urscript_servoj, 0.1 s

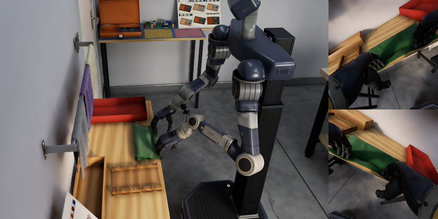R joints 86 29 -130 116 -6 -62 61, 387 -78 16, 7 21 -98, 100 -1 7, 51, tips 15 14 125, 21 79 125, 4 80 126, -12 80 122, -28 82 109. L joints 84 29 -131 116 -6 -63 62, 383 70 15, 7 -21 -98, -100 0 -7, 49, tips 15 -14 124, 21 -79 126, 3 -78 126, -12 -80 122, -28 -82 109. Torso joints 594. Base. Camera 557 1322 1057, -11 -83 -54, -99 12 1
servoj([1.4967, 0.5137, -2.2768, 2.0260, -0.0973, -1.0859, 1.0578]) # right
rq_move(120) # right
set_thumb([0.015, 0.014, 0.125]) # right
set_index([0.021, 0.079, 0.125]) # right
set_middle([0.004, 0.080, 0.126]) # right
set_ring([-0.012, 0.080, 0.122]) # right
set_little([-0.028, 0.082, 0.109]) # right
servoj([1.4655, 0.5064, -2.2779, 2.0236, -0.1109, -1.1008, 1.0766]) # left
rq_move(124) # left
set_thumb([0.015, -0.014, 0.124]) # left
set_index([0.021, -0.079, 0.126]) # left
set_middle([0.003, -0.078, 0.126]) # left
set_ring([-0.012, -0.080, 0.122]) # left
set_little([-0.028, -0.082, 0.109]) # left
set_torso([0.594])
set_base([0.000, 0.000, 0.0000])

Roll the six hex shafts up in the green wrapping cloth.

servoj([1.4821, 0.5044, -2.2385, 2.0568, -0.0379, -1.1469, 1.0221]) # right
rq_move(122) # right
set_middle([0.004, 0.078, 0.125]) # right
set_little([-0.027, 0.082, 0.109]) # right
servoj([1.4459, 0.4912, -2.2307, 2.0540, -0.0542, -1.1677, 1.0328]) # left
set_thumb([0.015, -0.015, 0.124]) # left
set_middle([0.003, -0.077, 0.126]) # left
